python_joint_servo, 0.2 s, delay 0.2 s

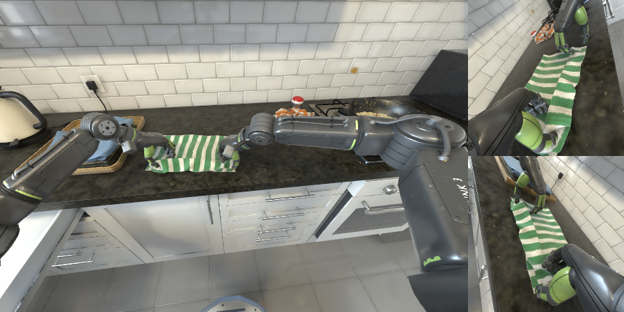R joints 96 32 -101 99 70 -47 37, 535 -26 936, 5 3 -100, 77 64 5, 35, tips 15 22 125, 21 72 126, 4 72 125, -12 73 122, -27 75 109. L joints 65 47 -54 87 82 -68 -16, 570 212 936, 3 -2 -100, -67 74 -4, 45, tips 15 -17 124, 21 -77 125, 4 -77 125, -13 -77 121, -27 -79 109. Torso joints 382. Base. Head -5 42. Camera 107 -6 1357, 74 -7 -67, -9 -100 0
right.servo_j([1.681, 0.554, -1.757, 1.730, 1.230, -0.828, 0.652])
right.gripper.move(0.035)
right.move_thumb(0.015, 0.022, 0.125)
right.move_index(0.021, 0.072, 0.126)
right.move_middle(0.004, 0.072, 0.125)
right.move_ring(-0.012, 0.073, 0.122)
right.move_little(-0.027, 0.075, 0.109)
left.servo_j([1.137, 0.819, -0.941, 1.527, 1.424, -1.181, -0.278])
left.gripper.move(0.045)
left.move_thumb(0.015, -0.017, 0.124)
left.move_index(0.021, -0.077, 0.125)
left.move_middle(0.004, -0.077, 0.125)
left.move_ring(-0.013, -0.077, 0.121)
left.move_little(-0.027, -0.079, 0.109)
torso.move(0.382)
base.move(0.000, 0.000, 0.000)
head.move(-0.088, 0.734)

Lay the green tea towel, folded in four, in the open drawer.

right.servo_j([1.700, 0.570, -1.746, 1.746, 1.255, -0.846, 0.640])
right.move_index(0.021, 0.072, 0.125)
right.move_middle(0.004, 0.073, 0.125)
right.move_ring(-0.012, 0.072, 0.122)
right.move_little(-0.028, 0.074, 0.109)
left.servo_j([1.154, 0.829, -0.931, 1.540, 1.436, -1.206, -0.269])
left.move_little(-0.027, -0.080, 0.109)
head.move(-0.091, 0.735)
